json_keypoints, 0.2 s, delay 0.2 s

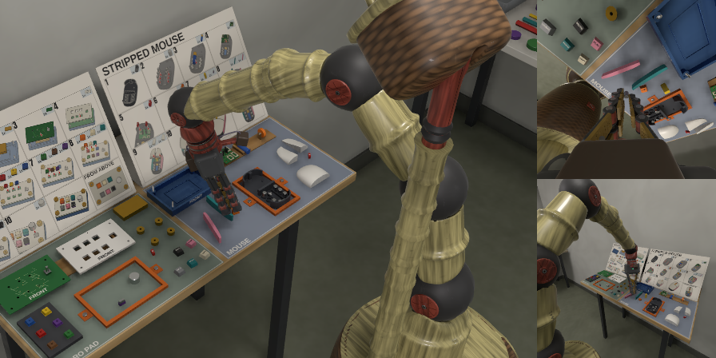R 527 138 69, -18 -27 -95, 89 -46 -4, 9. Base. Camera -556 874 1327, 59 -46 -67, -57 -82 6
{"arm": {"points": [548.6, 169.8, 182.9, 514.6, 144.2, 69.8, 540.3, 131.0, 68.8]}, "base": [0.0, 0.0, 0.000]}

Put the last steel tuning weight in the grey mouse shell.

{"arm": {"points": [566.8, 73.4, 180.9, 529.7, 50.4, 68.3, 552.4, 35.3, 67.2]}}
